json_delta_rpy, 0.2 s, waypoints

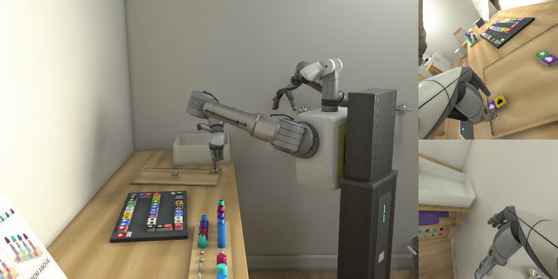R 547 -425 1060, 0 0 -100, 100 0 0, 104, tips 9 -10 133, 25 112 135, 7 113 135, -11 113 131. L 573 106 850, 0 0 -100, 71 -70 0, 20, tips 14 -26 134, 16 -76 136, 7 -47 80, -11 -43 71. Base. Camera -694 1424 1349, 69 -70 -20, -72 -70 -2

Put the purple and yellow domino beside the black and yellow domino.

{"right": {"rotation": {"roll": -0.1, "pitch": -0.1, "yaw": 0.0}}, "left": {"position": {"x": -0.1, "y": 1.7, "z": 0.2}, "thumb": {"thumb_x": -0.3, "thumb_y": 0.0, "thumb_z": 0.0}, "index": {"index_x": -0.2, "index_y": 0.4, "index_z": -0.1}, "middle": {"middle_x": -0.1, "middle_y": -0.2, "middle_z": 0.3}, "ring": {"ring_x": -0.5, "ring_y": -0.3, "ring_z": -0.5}}}
